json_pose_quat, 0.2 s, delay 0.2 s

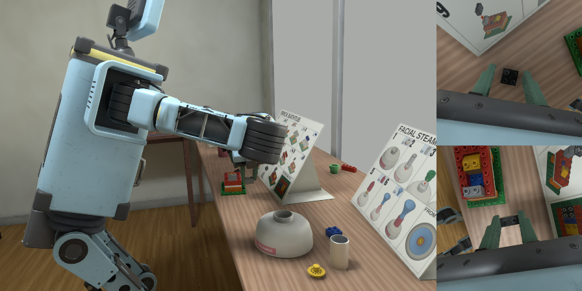R 460 -107 80, 16 36 -92, 93 -36 2, 30. L 575 167 41, 14 -35 -93, -92 -39 0, 47. Base. Camera -101 -1084 478, 41 88 -24, 90 -43 -7
{"right": {"position": [0.460, -0.107, 0.080], "rotation": [0.108, -0.807, -0.555, -0.171], "gripper": 0.030}, "left": {"position": [0.575, 0.167, 0.041], "rotation": [0.109, 0.817, -0.543, 0.159], "gripper": 0.047}, "base": [0.000, 0.000, 0.000]}

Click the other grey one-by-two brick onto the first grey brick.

{"right": {"position": [0.436, -0.058, 0.122], "rotation": [0.103, -0.827, -0.525, -0.173], "gripper": 0.000}}
